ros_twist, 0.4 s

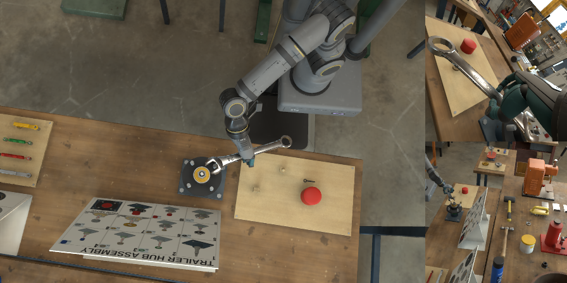R 388 -227 117, 2 1 -100, 92 39 2, 9, tips 14 25 90, 14 56 91, 5 38 53. Base. Camera 606 -317 1172, -23 -1 -97, -8 100 1

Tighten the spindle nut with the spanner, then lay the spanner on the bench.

twist: {linear: {x: 0.010, y: -0.013, z: -0.008}, angular: {x: 0.09, y: 0.01, z: 0.03}}
gripper: {position: 0.000}
thumb: {thumb_x: 0.000, thumb_y: 0.000, thumb_z: 0.000}
index: {index_x: 0.000, index_y: 0.000, index_z: 0.000}
middle: {middle_x: 0.000, middle_y: 0.000, middle_z: 0.000}
cmd_vel: {linear: {x: 0.000, y: 0.000}, angular: {z: 0.000}}
